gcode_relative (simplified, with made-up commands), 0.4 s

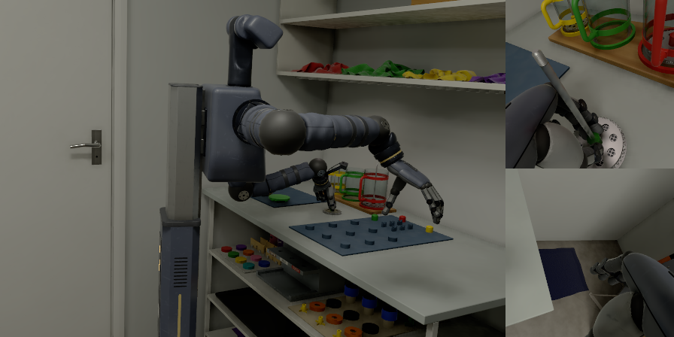R 399 -440 240, 0 0 -100, 87 -50 0, 96, tips 15 -12 123, 21 106 124, 4 106 125, -13 107 122, -28 104 102. L 548 415 28, 34 -9 -94, -26 -96 0, 8, tips 14 -34 124, 24 -57 125, 6 -58 124, -10 -40 64, -21 -39 58. Base. Camera -263 -1557 565, 23 96 -19, 97 -22 5

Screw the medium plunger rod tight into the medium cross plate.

T2 G91 G1 X0.0 Y0.5 Z-8.4 A-0.1 B0.1 C-11.5 S0.0
T2 M100 (thumb) 1.5 -12.0 -6.7
T2 M100 (index) -1.3 5.4 -2.5
T2 M100 (middle) 0.3 6.7 -4.1
T2 M100 (ring) 0.1 0.3 -4.1
T2 M100 (little) 0.2 -0.5 -2.5
